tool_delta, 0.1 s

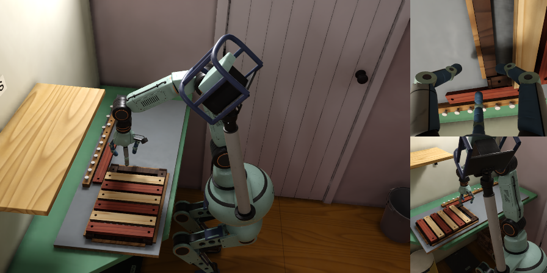R -264 1182 1220, -1 100 1, -72 0 -70, 71, tips 0 -43 147, 38 22 147, -38 22 147. Base. Camera 1262, 4 65 76, 100 -6 0

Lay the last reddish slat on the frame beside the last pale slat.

R477492502503498518499t500500500i500501500 B500500500
